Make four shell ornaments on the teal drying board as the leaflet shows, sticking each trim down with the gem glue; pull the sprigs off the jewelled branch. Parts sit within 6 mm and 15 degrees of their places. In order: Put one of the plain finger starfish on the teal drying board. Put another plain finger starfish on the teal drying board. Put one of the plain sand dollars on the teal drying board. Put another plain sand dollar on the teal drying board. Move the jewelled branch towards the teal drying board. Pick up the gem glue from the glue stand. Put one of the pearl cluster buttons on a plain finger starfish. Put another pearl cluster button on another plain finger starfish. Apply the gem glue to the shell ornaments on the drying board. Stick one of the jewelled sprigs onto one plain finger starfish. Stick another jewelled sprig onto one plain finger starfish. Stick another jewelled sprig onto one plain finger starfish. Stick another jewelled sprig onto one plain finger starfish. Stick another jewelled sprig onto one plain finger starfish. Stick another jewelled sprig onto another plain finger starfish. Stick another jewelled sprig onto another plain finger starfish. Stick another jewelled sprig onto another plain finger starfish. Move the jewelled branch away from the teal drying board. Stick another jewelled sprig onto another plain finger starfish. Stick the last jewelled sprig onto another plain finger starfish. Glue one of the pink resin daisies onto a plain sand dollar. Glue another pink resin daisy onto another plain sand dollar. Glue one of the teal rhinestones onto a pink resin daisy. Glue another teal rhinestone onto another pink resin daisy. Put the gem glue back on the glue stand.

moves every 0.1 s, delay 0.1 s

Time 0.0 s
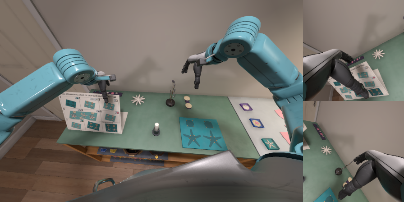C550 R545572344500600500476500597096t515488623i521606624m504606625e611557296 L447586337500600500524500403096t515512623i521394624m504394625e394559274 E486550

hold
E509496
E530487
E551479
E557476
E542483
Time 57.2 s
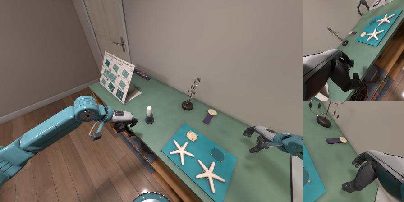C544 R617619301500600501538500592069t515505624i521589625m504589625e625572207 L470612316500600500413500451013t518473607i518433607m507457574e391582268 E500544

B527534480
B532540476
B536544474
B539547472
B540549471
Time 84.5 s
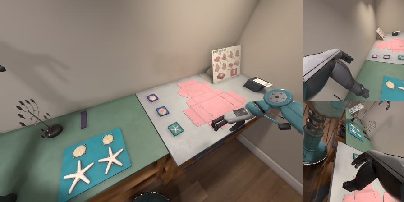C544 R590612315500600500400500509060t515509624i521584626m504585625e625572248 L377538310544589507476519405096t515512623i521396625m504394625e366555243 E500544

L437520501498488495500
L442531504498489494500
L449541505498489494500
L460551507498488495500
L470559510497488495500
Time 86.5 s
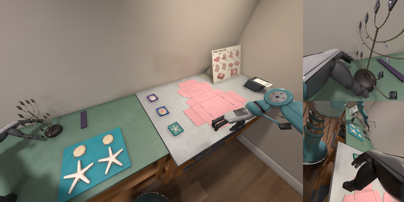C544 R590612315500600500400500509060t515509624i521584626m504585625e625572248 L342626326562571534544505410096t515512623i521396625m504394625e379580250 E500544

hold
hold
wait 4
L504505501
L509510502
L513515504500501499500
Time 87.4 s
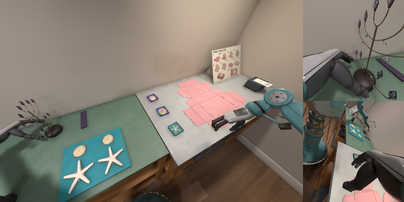C544 R590612315500600500400500509060t515509624i521584626m504585625e625572248 L343628327562571534544505410096t515512623i521396625m504394625e379581249 E500544

L516518506
L516518507
L514516506
L510511505
L507508504
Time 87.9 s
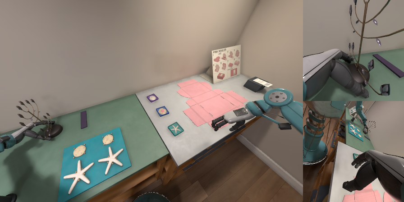C544 R590612315500600500400500509060t515509624i521584626m504585625e625572248 L351637330563570534543505410096t515512623i521396625m504394625e384587250 E500544

L504504503i500498499
hold
hold
Li501496499
hold
Lt500493502i501500500m500502500
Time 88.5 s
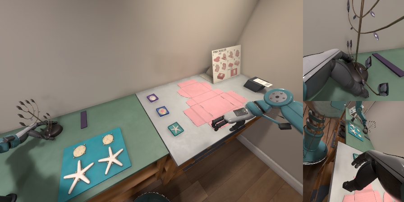C544 R590612315500600500400500509060t515509624i521584626m504585625e625572248 L352638330563570534543505410096t515512623i520397625m504394625e385588250 E500544

Lt500487502i501508501m500508500
Lt500484501i501512501m500512500
Lt500488500m499512500
Lt500503499i501505498m499512500
Lt500502500i500495499m499508500
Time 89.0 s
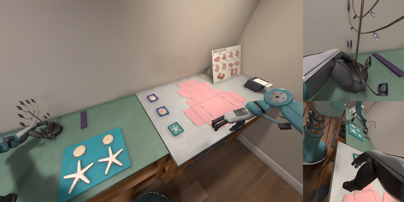C544 R590612315500600500400500509060t515509624i521584626m504585625e625572248 L352638330563570534543505410080t515499624i521407626m505402625e385588250 E500544

Lt500485500i500503501m499502500
Lt501470499i500512502m499506500
Lt502460496i500522501m500511500
Lt501464496m500514500
Lt501464495i500521500m500516499
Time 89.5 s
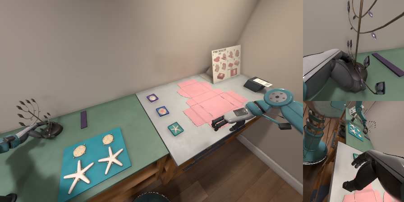C544 R590612315500600500400500509060t515509624i521584626m504585625e625572248 L352638330563570534543505410076t516496625i521407626m505404625e385588250 E500544

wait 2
L500497500
L500493500
L500489500
L500485500
L501481501500502501500
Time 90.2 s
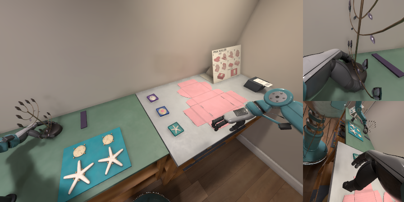C544 R590612315500600500400500509060t515509624i521584626m504585625e625572247 L353637330563570533543504410073t514495624i520409626m504405625e385589248 E500544

L503477503500504503500
L507475505500507505500t506466495m500516499
L512479507500511507500
L514484509500514509500
L514489509499516511500
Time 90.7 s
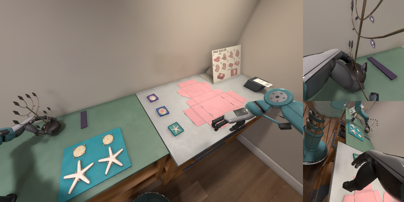C544 R591612315500600500400500509060t515509624i521584626m504585625e625572248 L356627332561575526533506406073t513495624i520409626m504404625e384588247 E500544

L513489508499516511500
L512488506499516510500
L510487504500516510500t506466495
L509487503500516510500
L508486503500516510500
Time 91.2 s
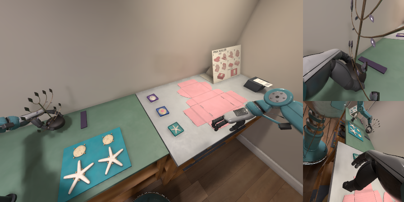C544 R590612315500600500400500509060t515509624i521584626m504585625e625572248 L363624335551586508502508400073t514495624i520409626m504404625e383583254 E500544

L506485502500516510500
L505485500500516510500
L504485499499516510500
L503484499499516510500
L502484499500517509500
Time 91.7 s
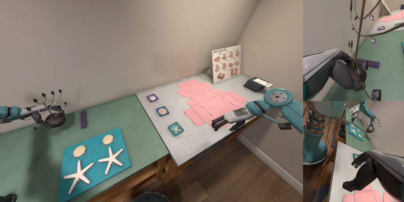C544 R591612315500600500400500509060t515509624i521584626m504585625e625572248 L365617335532595493468504405073t516495624i520409626m504405625e381576260 E500544

L501485498500517509500
L500485497500516509500t502466495
L499485496499516509500
L499486495499517509500
L498486495499517508500
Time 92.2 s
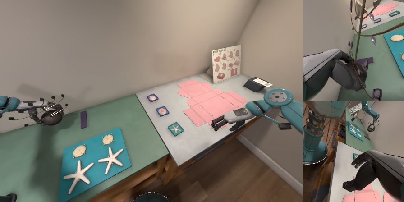C544 R590612315500600500400500509060t515509624i521584626m504585625e625572248 L365611334512598485440495420073t517495625i521409626m504405625e380569265 E500544

L497487494499517508500
L497488494499517508500
L497489494499517508500t501466495
L496490493498517508500
L495491493498517508500
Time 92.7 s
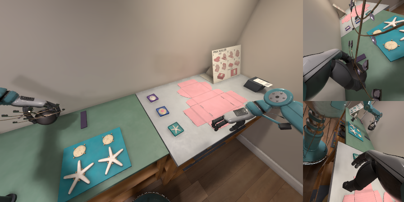C544 R590612315500600500400500509060t515509624i521584626m504585625e625572248 L362607331494598483421485441073t517495625i521409626m504405625e380565268 E500544

L496491492498517508500t501465495m500513500
L495491491498518507500
L494497491497518507500i500515496m500516498
L493504492496518507500t498523503i501493499m500503500
L494505492496517507500t498536504i501485500m500496501
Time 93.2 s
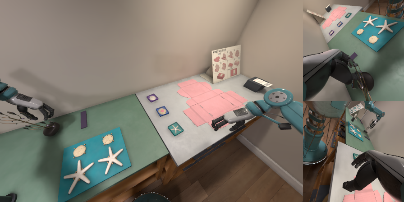C544 R590612315500600500400500509060t515509624i521584626m504585625e625572248 L358604327472595485409469473019t517460620i520432625m504421624e380561271 E500544

L496503494498510504500t499539502
L498501498499503501500t501528499m500495500
Lt501519498
L500501500t501512499
Lt500506499
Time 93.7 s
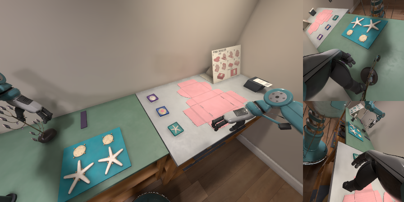C544 R590612315500600500400500509060t515509624i521584626m504585625e625572248 L356605325466593486408464486071t516501624i521415626m504415625e380561271 E500544

Lt499502499
Lt499499500
Lt498497500
Lt498496500
Lt498496500
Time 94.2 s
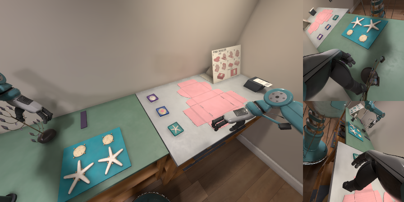C544 R590612315500600500400500509060t515509624i521584626m504585625e625572248 L356605325466593486408464485071t516500624i521415626m504414625e380561271 E500544

Lt498497500
Lt499498500
hold
Lt499500500
hold
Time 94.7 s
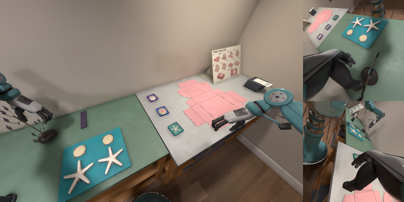C544 R590612315500600500400500509060t515509624i521584626m504585625e625572248 L356605325466593486408464485062t516492624i521415626m504414625e380561271 E500544

Lt498501500
hold
hold
Lt499503500
Lt499504500
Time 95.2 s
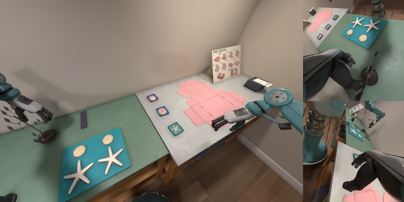C544 R590612315500600500400500509060t515509624i521584626m504585625e625572248 L356605325466593486408464485060t515490624i521415626m504414625e380561271 E500544

L501501500
L502501501
L502500502t500504501
L503500503t500504501
L504500502
L504500502t502503500
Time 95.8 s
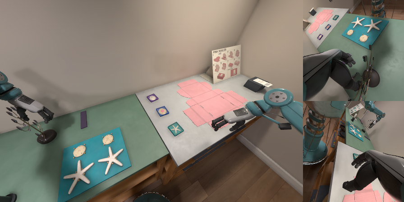C544 R590612315500600500400500509060t515509624i521584626m504585625e625572248 L358605326466593486408464486064t513493625i521415626m504414625e380562271 E500544

L504500502t502500500
L504500503t501498500
L504500503
L504500502
L504500502
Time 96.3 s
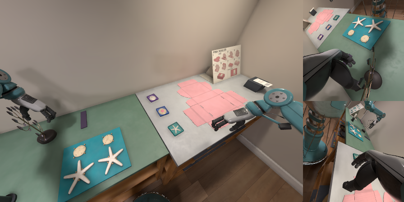C544 R590612315500600500400500509060t515509624i521584626m504585625e625572248 L360605327466593486408464485063t515493625i521415626m504414625e381562272 E500544

L504500502
L504500503
L505500503
L506500504
L507499504
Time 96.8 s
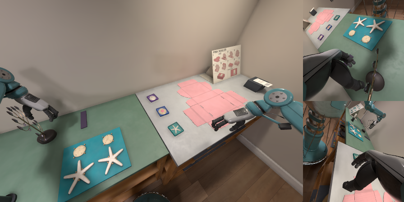C544 R590612315500600500400500509060t515509624i521584626m504585625e625572248 L362605328466593486408464485063t515493625i521415626m504414625e382563273 E500544

L508498506
L510496507
L512494508e502496504
L514492509e500493504
L515491509e501493504
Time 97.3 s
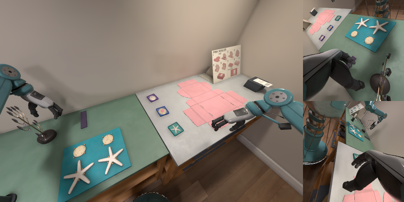C544 R590612315500600500400500509060t515509624i521584626m504585625e625572248 L367603332466593486408464486063t515493625i521415626m504414625e383562274 E500544

L515491509e502494505
L512492508
L509495506
L506497504
hold
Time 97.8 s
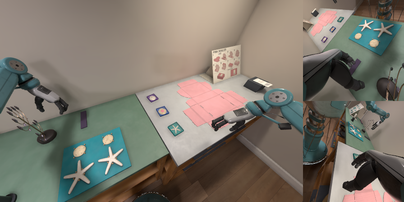C544 R590612315500600500400500509060t515509624i521584626m504585625e625572248 L374599336466593486408464485063t515493625i521415626m504414625e384560277 E500544

hold
L500500500
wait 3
L501508504502497501500t500504500i500495500m500496500
L504514509504493503500t500509500i500490500m500490500
L517510515506489505500t500515500i500485500m500485500
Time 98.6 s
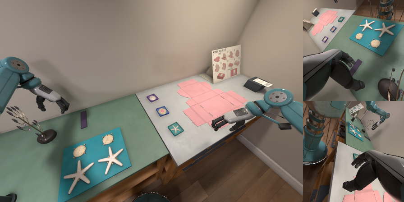C544 R590612315500600500400500509060t515509624i521584626m504585625e625572248 L375600337465593486408463483065t515493625i521414626m504414625e385560277 E500544

L532501520508485507500t500516498i500487499m500483500
L545490523510481508500
L553483525512478509500i500495499
L557486527513477510500i500496499
L558492530513476510500
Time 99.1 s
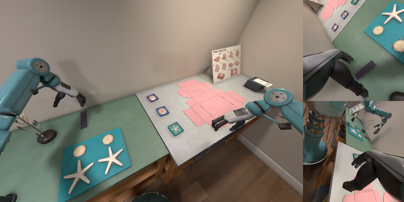C544 R590612315500600500400500509060t515509624i521584626m504585625e625572248 L393599348457589489424457451096t515511623i521397625m504394625e388567278 E500544

L556498531513477509500
L553503530512480508500
L549506529508486506500
L545508528505492504500
L539508524
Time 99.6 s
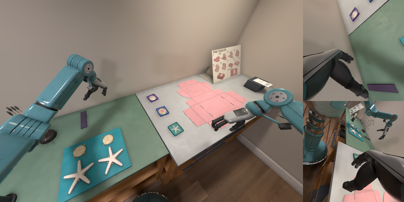C544 R590612315500600500400500509060t515509624i521584626m504585625e625572248 L424598365446584489457462418096t515512623i521394624m504393625e411569293 E500544

L532507520501499500500
L523506515
L516505511
L508502506
hold
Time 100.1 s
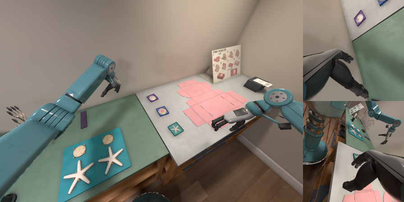C544 R590612315500600500400500509060t515509624i521584626m504585625e625572248 L437601373446583489459462417096t515512623i521394624m504393625e422567297 E500544

hold
L500501499
hold
B500498506
B500495519
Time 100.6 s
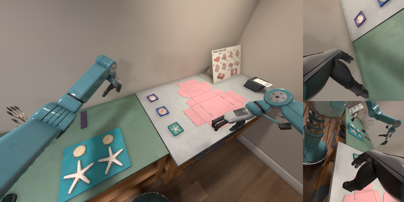C544 R590612315500600500400500509060t515509624i521584626m504585625e625572248 L438601374446583489459463417096t515512623i521394624m504393625e423567298 E500544

B500492535
B499488548
B499485558
B500483565
B500483568
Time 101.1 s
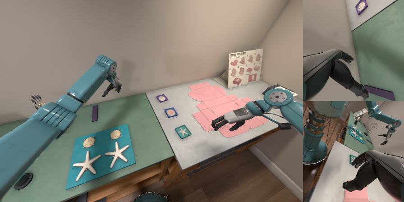C544 R590612315500600500400500509060t515509624i521584626m504585625e625572248 L438601374446584489459463417096t515512623i521394624m504393625e423567298 E500544

B500483567
B500484563
B500486555
B500489544
B500493531
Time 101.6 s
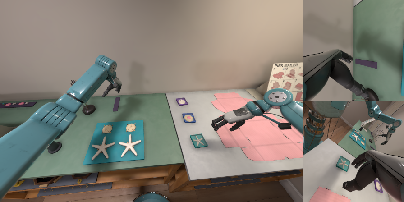C544 R590612315500600500400500509060t515509624i521584626m504585625e625572248 L438601374446584489459463417096t515512623i521394624m504393625e423567298 E500544

B500497516
hold
hold
hold
hold
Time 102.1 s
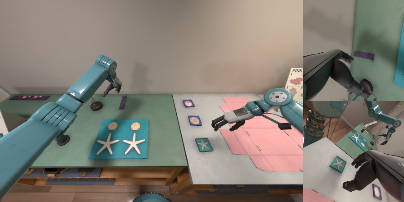C544 R590612315500600500400500509060t515509624i521584626m504585625e625572248 L438601374446584489459463417096t515512623i521394624m504393625e423567298 E500544

hold
hold
R500503500 L500503500
R500510500e499512501 L500511500e502515501
R500519500e499522502 L500521500e503527502
R499526501499500500500e499526502 L500527501499500500500e502532503
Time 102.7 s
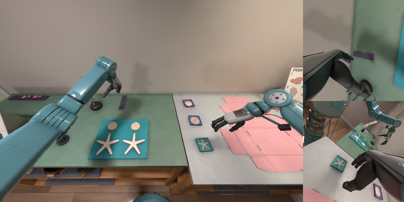C544 R590613314500600500400500509060t515509624i521584626m504585625e625573247 L438603372446584489459462417096t515512623i521394624m504393625e424569296 E500544

R500525501e500524501 L500524502e501530503
R500522500e501522501 L500522500e500529503
R500519500e502520500 L500519500e499528503
R500519500e502520500 L500519500e499528503
R500516500e503519500 L500515499e499527504
